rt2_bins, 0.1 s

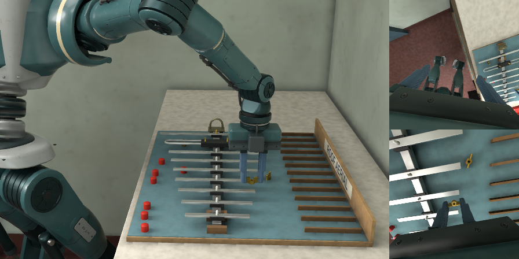R 177 -568 59, -1 0 -100, 59 -80 -1, 27. L 352 -10 337, 0 0 -100, 0 -100 0, 110. Base. Camera -775 -1076 564, 77 54 -34, 57 -82 0

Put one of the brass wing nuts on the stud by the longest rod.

0 135 135 134 128 128 151 255 128 128 128 128 128 128 0 128 128 128
